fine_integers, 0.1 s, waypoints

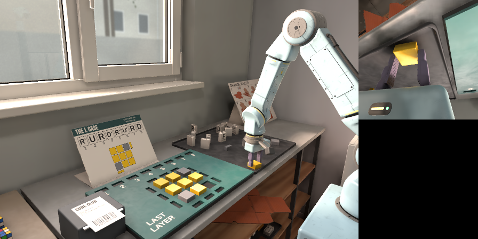R 442 -43 26, 0 0 -100, 23 97 0, 37. Camera 40 817 445, 65 -71 -26, -73 -68 1
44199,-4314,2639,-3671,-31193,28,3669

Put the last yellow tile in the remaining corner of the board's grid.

44196,-4243,3588,-3519,-31211,10,0
